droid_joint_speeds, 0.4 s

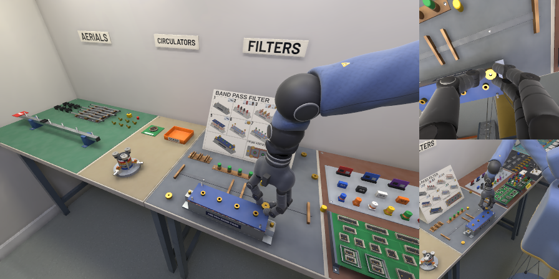R joints 119 23 -110 131 -67 15 -47, 535 -21 85, 0 1 -100, -44 -90 -1, 11, tips 0 -18 176, 15 16 178, -15 16 178. Torso joints 595. Camera 140 25 576, 78 27 -57, 32 -95 0

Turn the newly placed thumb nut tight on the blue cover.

[-0.05, 0.04, 0.06, 0.00, -0.06, -0.02, 1.79, 1.00, 0.000, 0.000, 0.000, 0.000, 0.000, 0.000, 0.000, 0.000, 0.000, 0.001]
